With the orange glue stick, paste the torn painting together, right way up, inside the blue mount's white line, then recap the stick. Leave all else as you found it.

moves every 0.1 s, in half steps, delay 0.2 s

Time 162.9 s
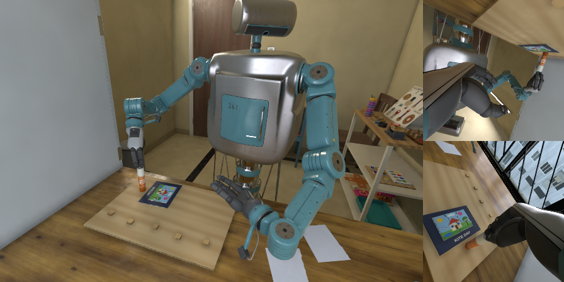C523 R438605432499600499514499401000t515543624i524550625m507549625e437573525 L509592384416459536477467408054t515488624i524419625m507418625e588580394

hold
hold
hold
R498522504
R498516504
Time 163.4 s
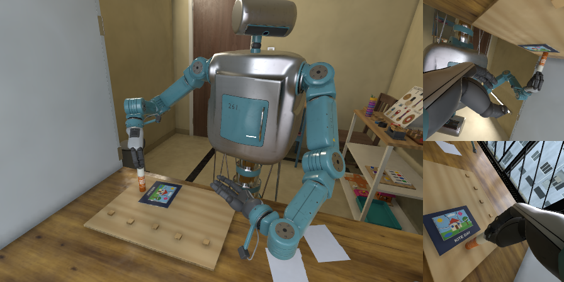C523 R438605432499600499514499401000t516543623i524549625m507549625e437574525 L509592384416459536477467408054t515488624i524419625m507418625e588580394

R501508503
R501498503t501510496i498495498m499496497
R502484501500500500500t500501499i500504501m500504500
R506472496495500502500t500483501i501519502m500519501
R519472489484500510500t500470501i500525501m501525501
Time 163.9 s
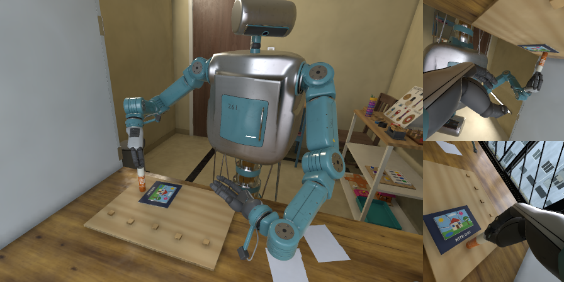C523 R438605432500600500514500401000t516543623i524550625m507550625e437573525 L509592384416459536477468408054t515488624i524419625m507418625e588580394

R531478482473500518500t499471501i500523500m499527501
R544484475462500524500i499517499m499517500
R550488471455500527500e554546526
R553490470453500528500e570556525
R551490469455500529500e579556521
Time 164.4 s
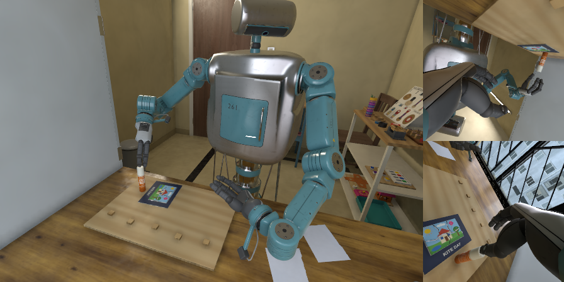C523 R444598427486597478515480403051t515513624i524579626m507580626e440575528 L509592384416459536477468408054t515488624i524419625m507418625e588580394

R547490472458498526500e579548516
R538492476465498521500
R522496486480500513500
hold
hold
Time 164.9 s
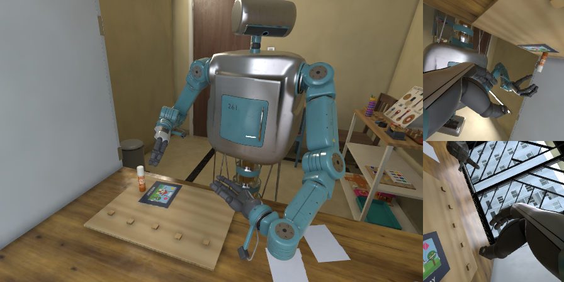C523 R456595419467578446523452416055t515511624i524581626m506582626e459589533 L509592384416459536477468408054t515488624i524419625m507418625e588580394

R500502500500500500500
hold
hold
hold
hold
hold
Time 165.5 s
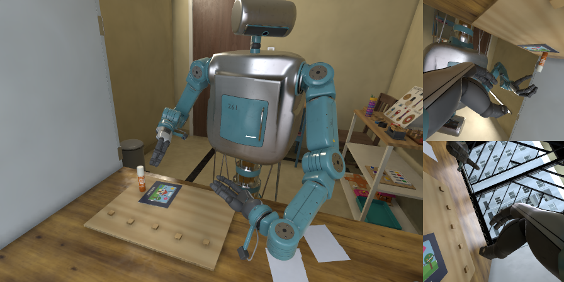C523 R456595418466577446524451416055t515511624i524581626m506582626e461590534 L509592384416459536477468408054t515488624i524419625m507418625e588580394

hold
hold
hold
hold
hold
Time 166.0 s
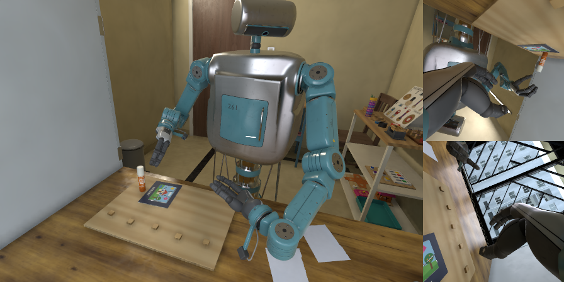C523 R456595418466577446524451416055t515511624i524581626m506582626e461590534 L509592384416459536477468408054t515488624i524419625m507418625e588580394

done
